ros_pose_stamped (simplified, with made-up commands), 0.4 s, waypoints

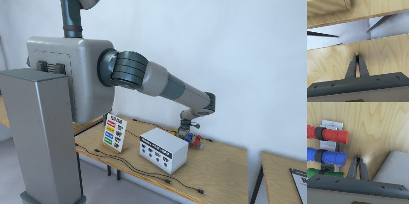R 649 -301 12, 0 0 -100, -100 -2 0, 11. L 641 408 12, 0 0 -100, 100 0 0, 11. Base. Camera -420 -574 739, 84 42 -33, 46 -89 5
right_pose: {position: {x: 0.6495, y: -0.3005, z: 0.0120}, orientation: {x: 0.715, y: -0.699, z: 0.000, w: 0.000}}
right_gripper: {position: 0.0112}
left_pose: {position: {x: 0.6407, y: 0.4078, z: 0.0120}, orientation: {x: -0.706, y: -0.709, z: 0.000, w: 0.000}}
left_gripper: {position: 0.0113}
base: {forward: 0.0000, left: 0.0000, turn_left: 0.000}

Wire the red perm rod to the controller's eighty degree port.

right_pose: {position: {x: 0.6490, y: -0.3032, z: 0.0362}, orientation: {x: 0.730, y: -0.684, z: -0.001, w: 0.001}}
right_gripper: {position: 0.0003}
left_pose: {position: {x: 0.6369, y: 0.3890, z: 0.0415}, orientation: {x: -0.712, y: -0.702, z: 0.001, w: 0.001}}
left_gripper: {position: 0.0002}
base: {forward: 0.0001, left: 0.0000, turn_left: 0.000}
